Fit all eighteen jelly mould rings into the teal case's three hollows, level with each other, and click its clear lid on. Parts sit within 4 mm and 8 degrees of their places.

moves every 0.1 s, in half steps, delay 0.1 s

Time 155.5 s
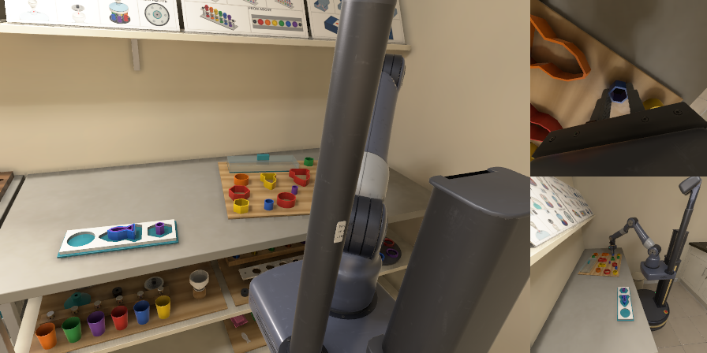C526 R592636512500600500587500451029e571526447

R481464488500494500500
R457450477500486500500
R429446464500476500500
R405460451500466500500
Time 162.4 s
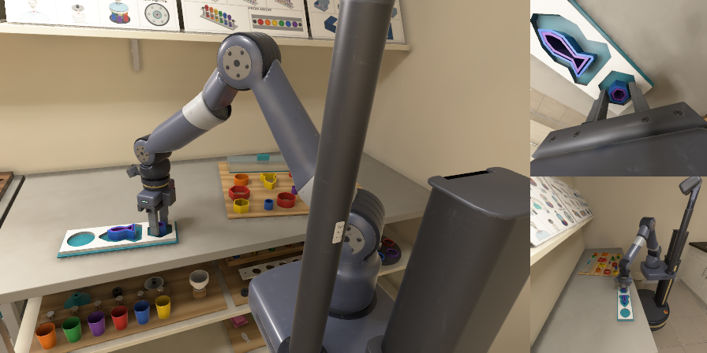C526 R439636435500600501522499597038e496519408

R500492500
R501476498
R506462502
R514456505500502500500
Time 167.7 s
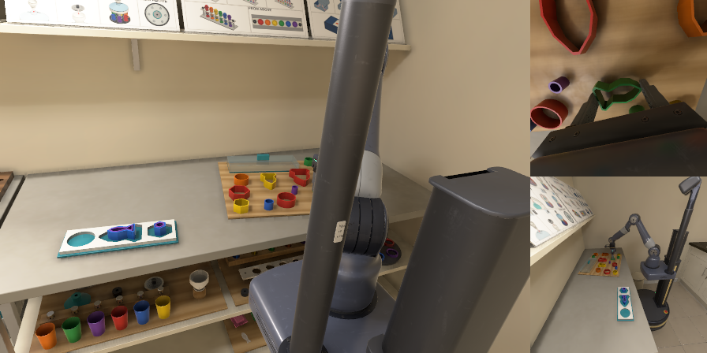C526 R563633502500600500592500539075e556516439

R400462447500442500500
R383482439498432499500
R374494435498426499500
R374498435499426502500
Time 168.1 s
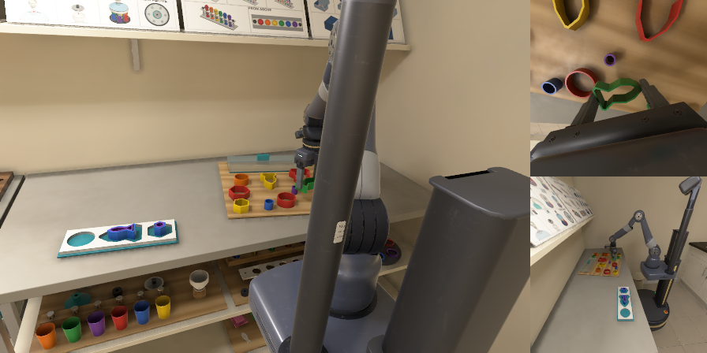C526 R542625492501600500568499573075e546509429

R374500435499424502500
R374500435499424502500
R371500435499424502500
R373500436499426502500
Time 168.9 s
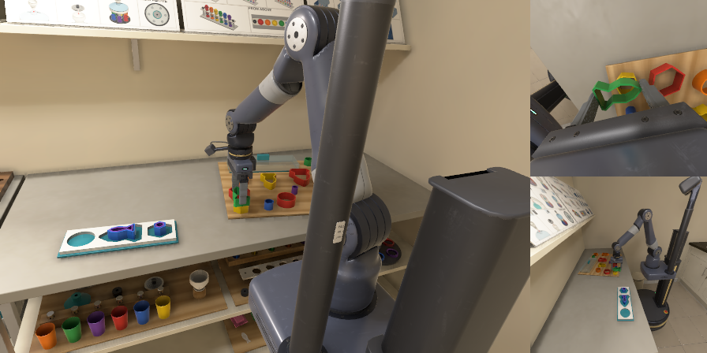C526 R487624464501600500462500592075e524507416

R373498436499424502500
R371500435499424502500
R371500435499424502500
R371500435498424503500
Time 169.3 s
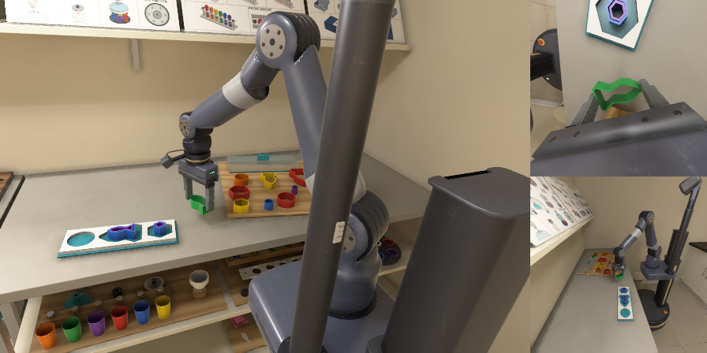C526 R459624450501600500418501557075e511510411

R373500436498426503500
R376500439499428502500
R387500444499432502500
R405504451499442502500
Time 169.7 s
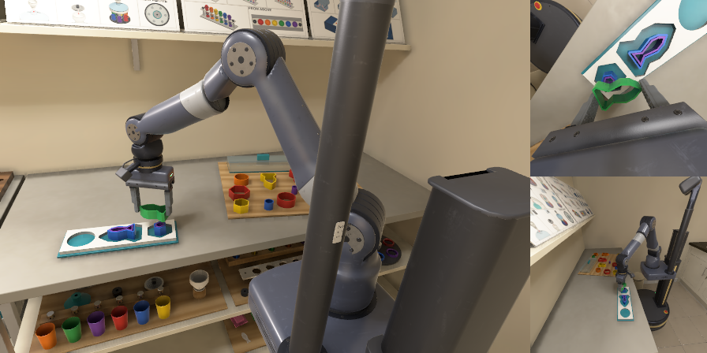C526 R431625436501600500400501504075e495519407

R434510465499460502500
R460514480499476502500
R485512494
R496508499
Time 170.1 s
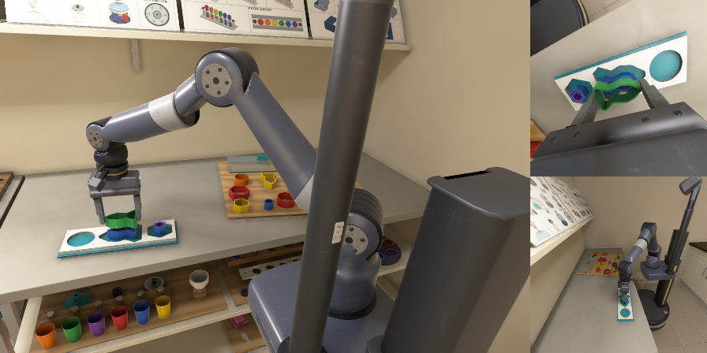C526 R416627428501600499404501472075e486527404

R502504501502500501500
hold
hold
hold
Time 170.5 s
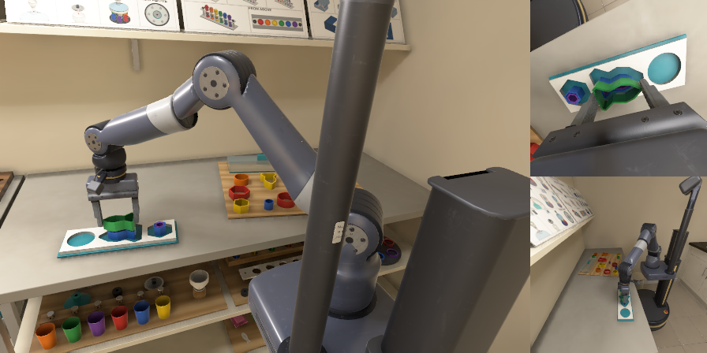C526 R415628428501600500404501471075e485527404

hold
hold
R504498501
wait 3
R504500498
R504500495500498500500
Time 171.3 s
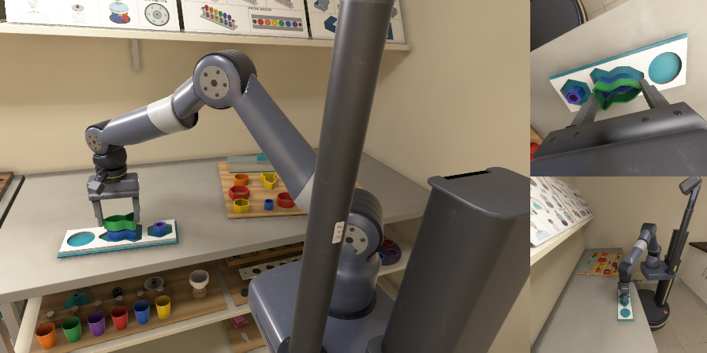C526 R415628428501600500404501471075e485527404

R504502495
R504506498
R503510500
R503510500
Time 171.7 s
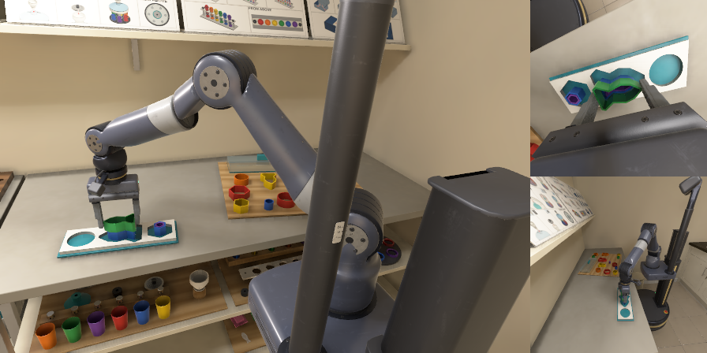C526 R416629427501600500405501470075e485527404

R503508500
R503506500
R500508500
R500508500
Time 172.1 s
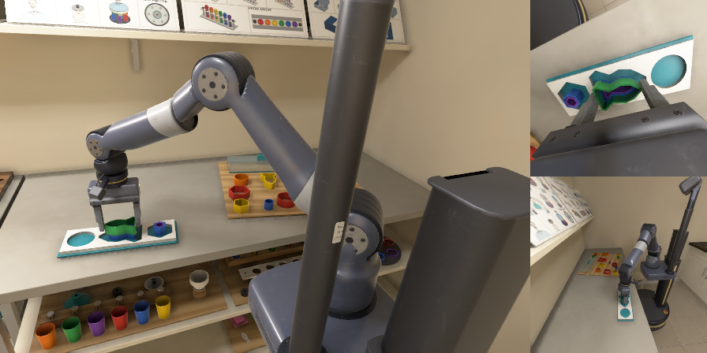C526 R416631427501600500405501470075e484528404

R503508500
R503508500
R503508500
R501508498
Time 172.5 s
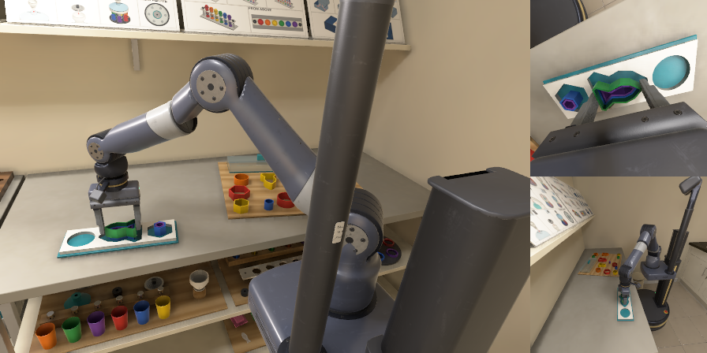C526 R416634427501600500405501470075e484529405

R503508500
R503508500
R502506501
hold
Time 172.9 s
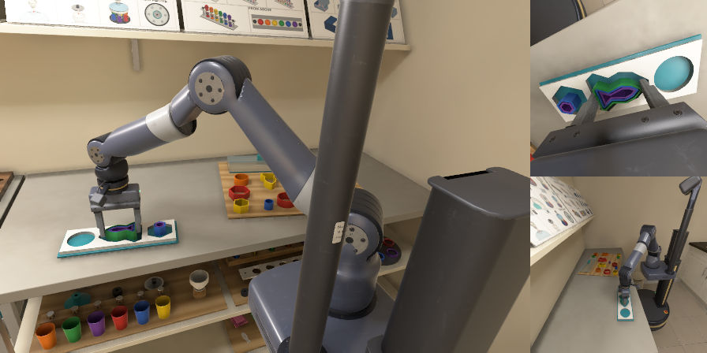C526 R416636427501600500405501470075e483530405

R503498500
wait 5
R500498500500500500510
R500498500502500501509
R503498500
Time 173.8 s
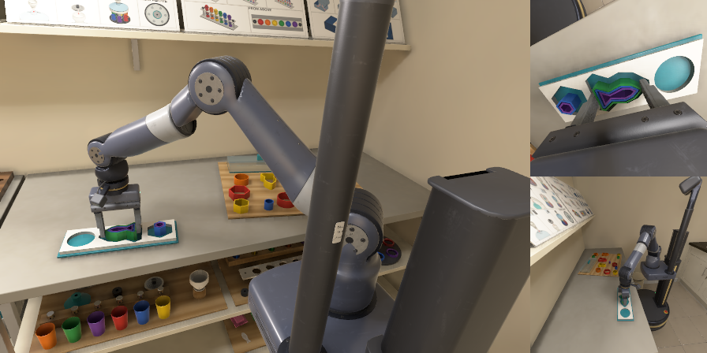C526 R416636427501600500405501470076e483530405

hold
R503494500
R503480500
R504466501500502500500
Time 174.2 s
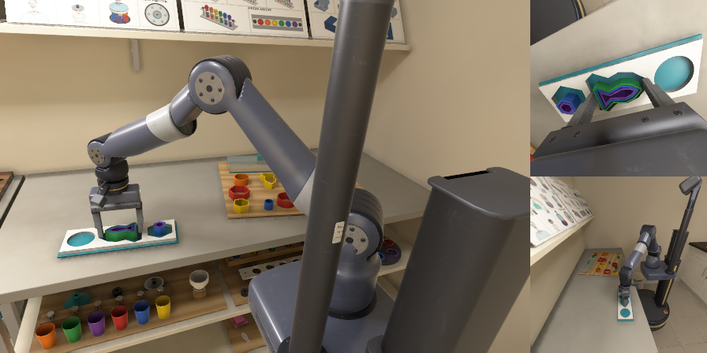C526 R416635427500600500405501470085e483530405

R510458507500504500500
R523462520500510500500
R547478538500522500500
R568492559500534500514
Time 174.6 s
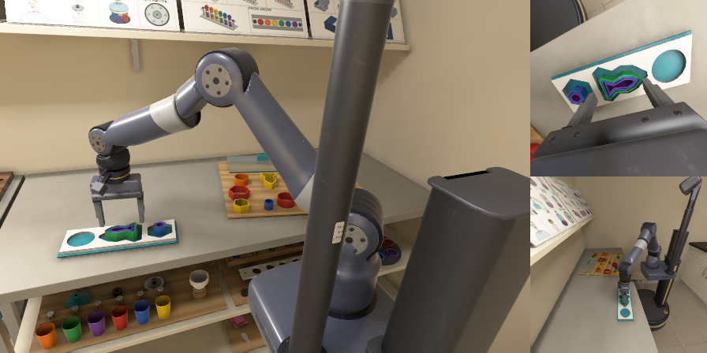C526 R418628429501600500403501474084e487526405

R589498577500544500500
R599498588500548500500
R607498594500552500500
R606498592500552500500
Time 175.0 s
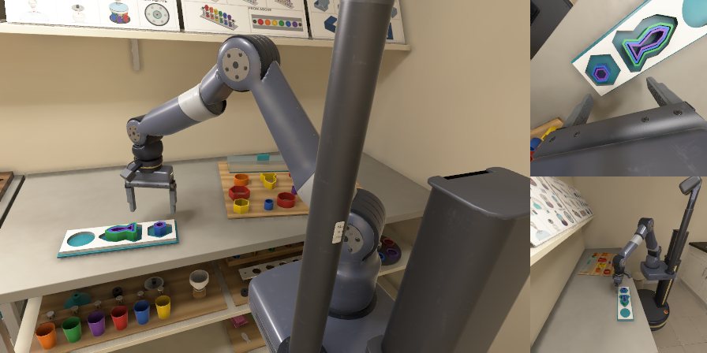C526 R435627445500600500400500504098e497519412

R606498592500552500500
R606500592501552498500
R607500594501552498500
R606498592500550500500
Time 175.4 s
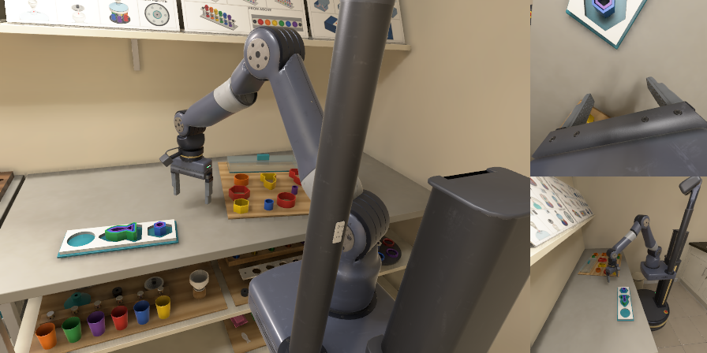C526 R458627466500600500410500543098e508516420

R604498591500552500500
R606498592501552498500
R607500594501552498500
R606500592501552498500
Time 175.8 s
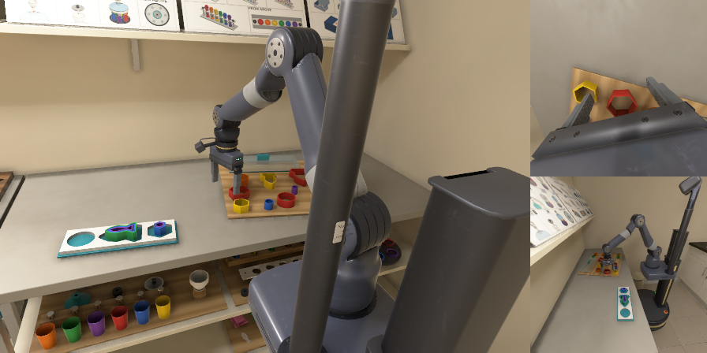C526 R481627486500600499433500574098e518516430

R604498591501550498500
R601498589501550498500
R591502581502546501500
R575506564502536501500
